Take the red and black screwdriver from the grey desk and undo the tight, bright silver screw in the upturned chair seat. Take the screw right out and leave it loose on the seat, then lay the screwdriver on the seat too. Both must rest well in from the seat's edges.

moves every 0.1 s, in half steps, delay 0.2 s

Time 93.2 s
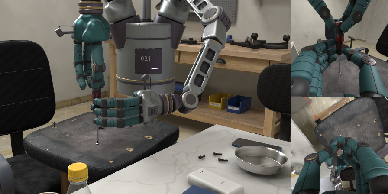C514 R453561554500600500457500590021t500477731i537502732m500527734r463514735e458417652 L459587557405501470470499595021t500527731i537474735m500477735r463478734e579510656

Lr500505500
Lr500505500
Lr500505500
Lr500505500
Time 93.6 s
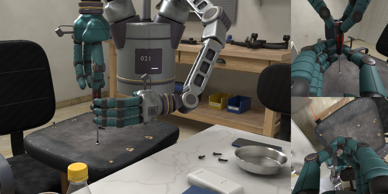C514 R453561554500600500457500590021t500477731i537502732m500527734r463514735e458417652 L459587557405501470470499595023t500527732i537473735m500476735r463483735e579510656

Lr500505500
Lt500491497i500505498m500507498r500504498
Lt500481493i500511497m500512496r500509496
Lt500474489i500515495m500516494r500513493
Li500513496r500513494
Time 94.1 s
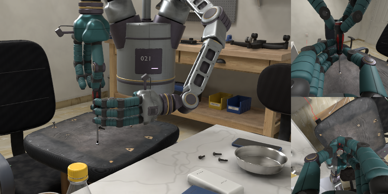C514 R453561554500600500457500590021t500477731i537502732m500527734r463514735e458417652 L459587557405501470470500595020t500526731i537474734m500478735r463487735e579510656

Rm500492498 Lt500476490i500514496m500516494r500514494
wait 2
Lt500488495i500507498m500508497r500507497
Lt500500499i500500499m500500501r500501500
Lt500501500i500499500m500499500r500499500
Lt500501500i500498500m500498500r500498500
Lt500501500i500498500m500498499r500498499
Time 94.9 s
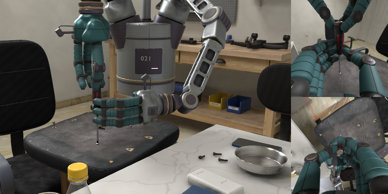C514 R453561554500600500457500590021t500477731i537502732m500527734r463514735e458417652 L459587557405501470470499595021t500526731i537474734m500477735r463486735e579510656

Lt500502500i500497500m500498500r500498500
L501496501t500504500i500496500m500496500r500496500
Lt500503500i500498500m500497500r500497500
Lt500501500m500497500r500495500
Lt500501501i500502500r500491500
Lr500491500
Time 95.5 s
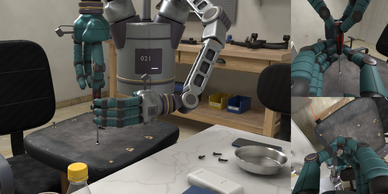C514 R453561554500600500457500590021t500477731i537502732m500527734r463514735e458417652 L459587557405501470470500595028t500529731i537470734m500473735r463481734e579510656

Lt500501501
L501492501t500501500
L501488501t500501500
L501484501
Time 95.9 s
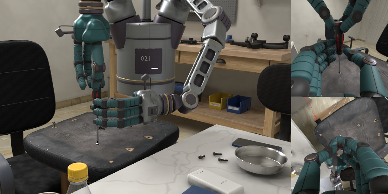C514 R453561554500600500457500590021t500477731i537502732m500527734r463514735e458417652 L459587557405501470470500595030t500530732i537472734m500472735r463472734e579510656

L500482503
L500484503
hold
hold
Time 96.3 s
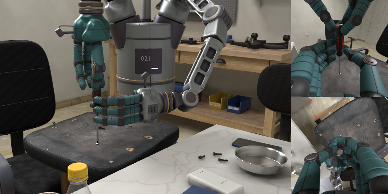C514 R453561554500600500457500590021t500477731i537502732m500527734r463514735e458417652 L459585557405501470470499595031t500531732i537472734m500472735r463472734e581508655

hold
Lt500495500i500505500m500506499r500504500
hold
Rt500509497m500491497 Li500499500m500506500r500504500
Lt500495500i500498500m500505500r500505500
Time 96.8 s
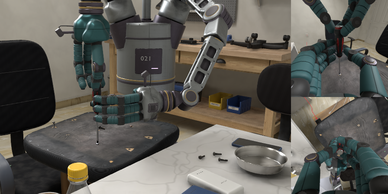C514 R453561554500600500457500590021t500477731i537502732m500527734r463514735e458417652 L459584557405501470470499595027t500529732i537473735m500474735r463474734e581508655

Lm500504500
Lt500499500m500500499r500504500
L500496500t500501500r500505500
hold
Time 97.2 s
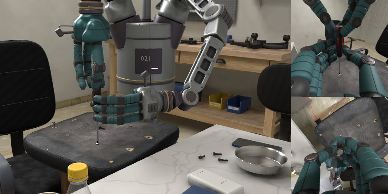C514 R453561554500600500457500590021t500477731i537502732m500526734r463514735e458417652 L459584557405501470470499595019t500525732i537471735m500478735r463479734e581508655

Lr500505500
Lm500499500r500505500
Lr500505500
Lt500495498i500503499m500501500r500502499
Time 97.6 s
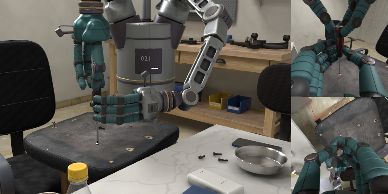C514 R453561554500600500457500590021t500477731i537502732m500526734r463514735e458417652 L459584557405501470470500595021t500526732i537471735m500477734r463484735e580508655

Lt500485494i500509497m500507498r500506497
Lt500475490i500513496m500512496r500511495
Lt500474488i500514495m500513495r500514494
L503496503
Lt500475489r500514494
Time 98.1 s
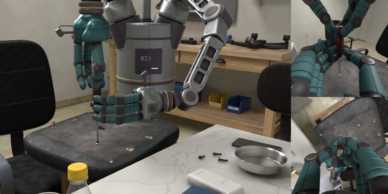C514 R453561554500600500457500591021t500477731i537502732m500526734r463514735e458417652 L459584557405501470470500595015t500523731i537474734m500479733r463485734e580508655

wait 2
R498498504t500505499m500496499r500496499
Rt500501500m500499500r500499500
R493496504t500499500i500501500m500501500r500501500
R490496504t500498500i500502500m500502500r500502500
Rt500498500i500503500m500502500r500503500
R494496503t500497500i500504500m500503500r500504500
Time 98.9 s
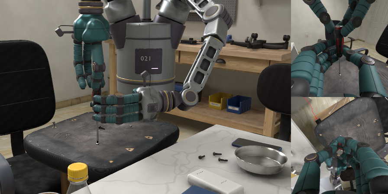C514 R452561554500600500458500591024t500475732i537503732m500528734r463515735e458416652 L458584557405501470470499595015t500523731i537474734m500479733r463485734e580508655

Rt500491500i500514501m500508500r500514500
Rt500490500i500520502m500506500r500517500
Rt500497500i500515502m500499500r500510500
Rt500505500i500499502m500495500r500501500
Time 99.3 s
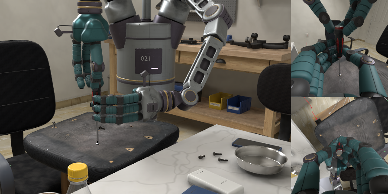C514 R451561554500600500457500590038t500468732i537515733m500534734r463526735e457417652 L459584557405501470470499595015t500522731i537474734m500479733r463485734e581508655

Rt500505500i500497501r500499500
Rt500505500i500495500m500495500
Rt500505500i500494500m500495500r500501500
Rt500505500m500495500
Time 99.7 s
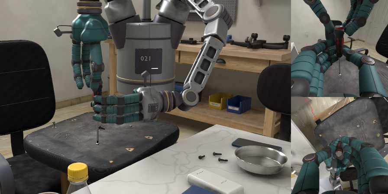C514 R452561554500600500457500590030t500471732i537517735m500529734r463529735e457417652 L459584557405500470470499595015t500522731i537474734m500479733r463485734e581508655

Rt500505500i500494500m500495500
Rt500505500i500495500m500495500
Rt500499500m500495500
Rt500499500m500495500
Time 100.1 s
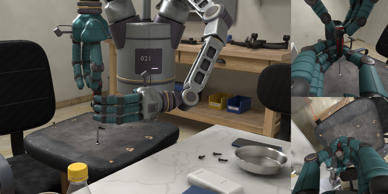C514 R452561554500600500457500590019t500476732i537511735m500523734r463529735e457417652 L459584557405500470470500595015t500522731i537474734m500479733r463485734e581508655

Rm500495500
Rm500495500
Rm500495500
Rt500506498i500496499m500498499r500497499
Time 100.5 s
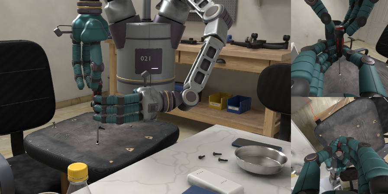C514 R452561554500600500457500590015t500474732i537509735m500517735r463529735e457417652 L459584557405500470470499595015t500522731i537474734m500479733r463485734e581508655

Rt500513495i500493497m500495497r500493498
Rt500514495i500493497
Rt500513495i500495497m500493497r500494498
Ri500496499m500492497r500496499
Rt500511495i500496498m500490496r500494498
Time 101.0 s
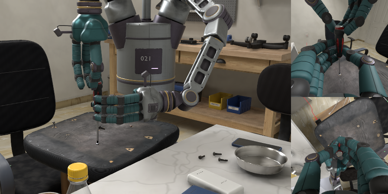C514 R451561554500600500457500590006t500482730i537502732m500516734r463524733e457417652 L459584557405500470470500595015t500522731i537474733m500479733r463485734e581508655

Rt500514494i500496499m500491497r500493498
Rt500516493i500496498m500490497r500492498
Rt500517492i500495498m500490496r500491497 Lt500476490m500512496r500515494
Rt500517492m500490496
Rt500518491i500495498m500488495r500489496
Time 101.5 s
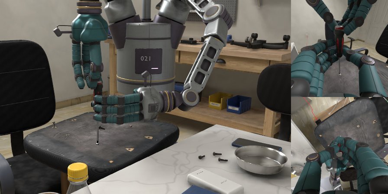C514 R451561554500600500457500591000t500487728i537497730m500513733r463523733e457417652 L459584557405500470470500595015t500523731i537474733m500479733r463485734e581508655

Rt500517492
Rr500488496
Rt500512494i500503501m500492497r500491497
Rt500497500i500520505m500504500r500499499
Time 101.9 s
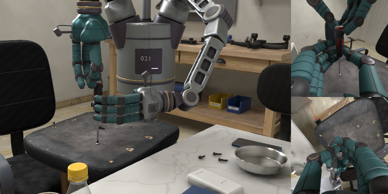C514 R451561554500600500457500590000t500489727i537492728m500513733r463523733e457417652 L459584557405500470470500595015t500523731i537474733m500479733r463485734e581508655

Rt500481504i500525505m500513501r500507501
Rt500477504i500532504m500513501r500509501
Rt500475504i500522502m500517501r500510501
Ri500517502m500510501r500505501
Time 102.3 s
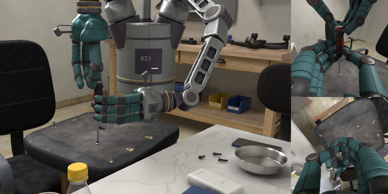C514 R452561554500600500457500590024t500472731i537520733m500524734r463529734e457417652 L459584557405500470470499595015t500522731i537474734m500479733r463485734e581508655

Rt500495501
Rt500501500
hold
hold
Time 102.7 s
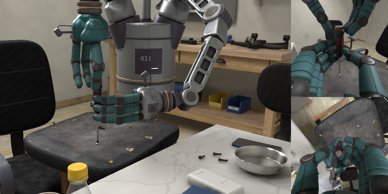C514 R452561554500600500457500590040t500464732i537532735m500532735r463533735e457417652 L459584557405501470470499595015t500522731i537474734m500479733r463485734e581508655

R503498503
R504500504
R505500506
hold
hold
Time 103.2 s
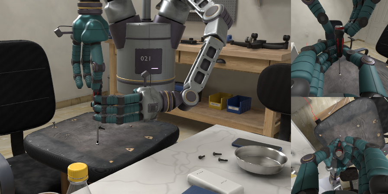C514 R452562555500600500457500590039t500464732i537532735m500532735r463533735e458417652 L459584557405501470470499595015t500522731i537474734m500479733r463485734e581508655

Ri500499500m500499500r500499500
R504496499t500505500i500495500m500495500r500495500
R507494499
R507494502t500505500i500494500m500495500r500495500
Rt500505500i500494500m500495500r500495500
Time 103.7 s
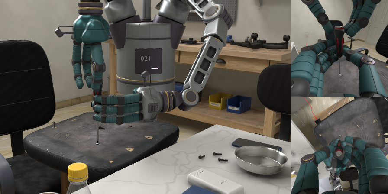C514 R453562554500600500457500590035t500466732i537530735m500529735r463530735e458417652 L459584557405501470470499595015t500522731i537474734m500479733r463485734e581508655

Rt500505500i500495500m500495500r500495500 Lt500477490i500513496m500513495r500516493
Rt500505500i500494500m500499500r500495500
Rt500505500i500494500m500501500r500494500
Rt500499500i500494500r500495500
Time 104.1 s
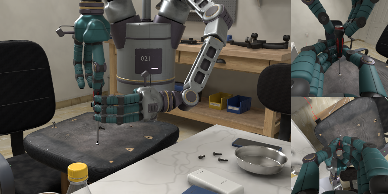C514 R453562555500600500457500590025t500472732i537523735m500525735r463525735e458417652 L459584557405501470470499595015t500522731i537474734m500479733r463485734e581508655

Rt500499500i500494500r500494500
Ri500494500r500494500
Ri500494500r500499500
Ri500494500
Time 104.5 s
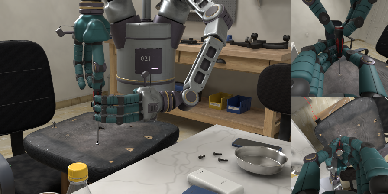C514 R453562555500600500457500590026t500473732i537516735m500527735r463519735e458417652 L459584557405501470470499595015t500522731i537474734m500479733r463485734e581508655

Rt500503499i500499499m500498499r500497499
Rt500507497i500498498m500495498r500494498
Rt500509497i500498498r500493498
Rm500495499
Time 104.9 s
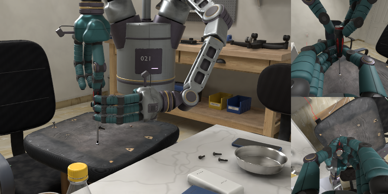C514 R453562555500600500457500590023t500475731i537510733m500526734r463517735e458417652 L459584557405501470470499595015t500522731i537474734m500479733r463485734e581508655

hold
hold
Rm500495498
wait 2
Rt500503499m500497499r500497499
Rt500501500m500500501r500500501
Rt500499500i500501500m500501500r500501500
Rt500498500i500502500m500502500r500502500
Rt500497499i500503500m500502499r500502499
Rt500497500i500504500m500503500r500503500
Rt500493500i500512501m500506500r500511500
Rt500495500i500516501m500504500r500512499
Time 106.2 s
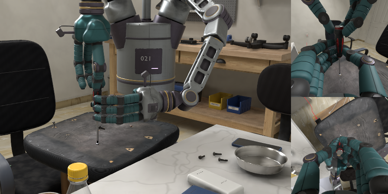C514 R453562555500600500457500590029t500471731i537513733m500529734r463520735e458417652 L459584557405501470470500595015t500522731i537474734m500479733r463486734e581508655

Rt500498500m500501500r500508499
Ri500508501m500498500
Rt500501501m500497500r500500501
R499498501
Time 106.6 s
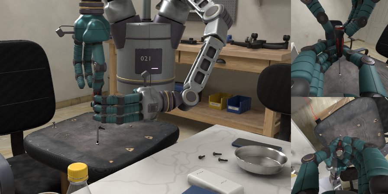C514 R453562555500600500457500590035t500468731i537527734m500531735r463529734e458417652 L459584557405500470470499595015t500522731i537474734m500479733r463485734e581508655

Rr500499500
R499496501i500501500m500499500
hold
R500496503
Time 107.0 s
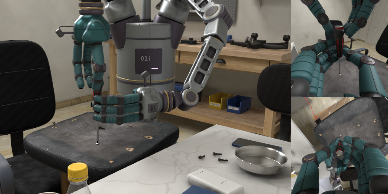C514 R453562554500600500457500590033t500468732i537528734m500529734r463529734e458417652 L459584557405501470470499595015t500522731i537474734m500479733r463486734e581508655

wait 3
Rt500506500i500495500m500495500r500496500
hold
R499496501t500506500i500495500m500495500r500496500
Rt500506500i500495500m500495500r500495500
Rt500506500i500495500m500495500
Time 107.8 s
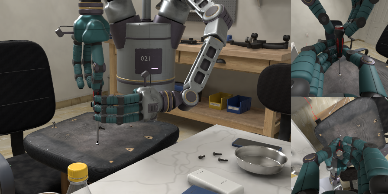C514 R453562554500600500457500590023t500473732i537524734m500525735r463525734e458417652 L459584557405500470470499595015t500522731i537474734m500479733r463486734e581508655

Rt500501500i500495500m500499500r500496500
Ri500495500r500500501
Ri500495500r500501500
Ri500495500
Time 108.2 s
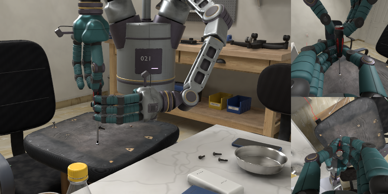C514 R452562554500600500457500590019t500476733i537519735m500523735r463522735e458417651 L459584557405500470470500595015t500522731i537474734m500479733r463485734e581508655

Ri500495500
Ri500495500
Ri500495500r500499500
Rt500504498i500500499m500498499r500498499
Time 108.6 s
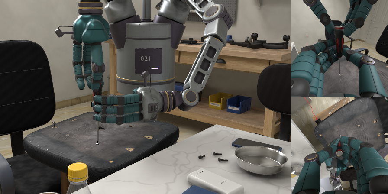C514 R452562554500600500457500590020t500475732i537513735m500523735r463523735e458417651 L459584557405500470470499595015t500522731i537474734m500479733r463485734e581508655

Rt500507498i500500499m500496499r500496499 Lt500478491r500517492
Ri500500499
Rt500507498m500496499
Rt500508497i500498499m500495498r500496498
Rt500509496m500494498r500495498
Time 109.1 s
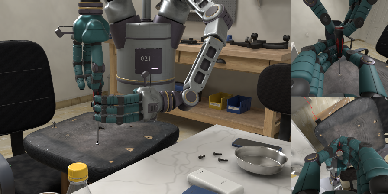C514 R452562554500600500457500590016t500478731i537509733m500523735r463522734e458417651 L459584557405500470470500595015t500523731i537474734m500479733r463486734e581508655

Rt500510496i500498499
Rt500511496i500498499m500493498r500494498
Ri500498499
Rr500493498
Ri500498500m500492498
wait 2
R501498501500492500500 L500498503500496500500
R503502500500484500500 L500502503500490500500
R504502502500482500500 L501502504500488500500
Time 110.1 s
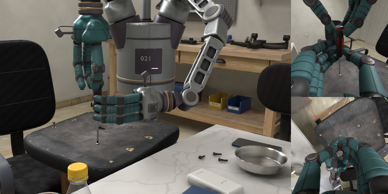C514 R452562554500600500455500589016t500478732i537507732m500522735r463522734e458417651 L459584557405500469469500595015t500523731i537474734m500479733r463486734e581508655

R504502502500484500500 L501502504501490499500
R501502501499490501500 L500502503501494499500
hold
hold
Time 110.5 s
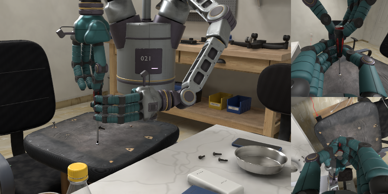C514 R453562554500600500445500584015t500479731i537507732m500522735r463521734e457418651 L459584557407500463463500593015t500523731i537474734m500479733r463486734e586508657

R501508501500492500500t500513495i500498499m500490497r500493498 L500504503500494500500
R503512500500484500500t500522491i500494497m500486495r500488496 L500508503500490500500
R504512502500480500500t500525489i500492497m500484494r500486496 L501508504500488500500
R503512503500482500500i500494497r500486495 L500508506501488499500
